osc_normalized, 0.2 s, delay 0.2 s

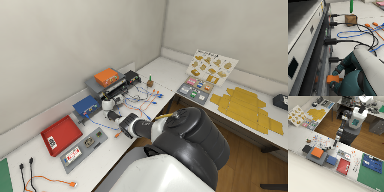R 615 -357 53, 63 -21 -75, -29 -96 2, 2, tips 12 35 122, 16 59 126, 6 45 63, -10 43 56, -22 42 51. Base. Head -50 48. Camera 39 -63 749, 43 -51 -74, -77 -64 0

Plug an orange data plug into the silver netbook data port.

[-0.025, -0.023, -0.001, 0.011, 0.078, 0.201, 1.00, 0.001, -0.032, 0.020, -0.009, 0.026, 0.031, 0.000, 0.000, 0.000, 0.000, 0.000, 0.000, -0.002, 0.000, -0.007, 0.000, 0.000, 0.000, 0.000, 0.000]
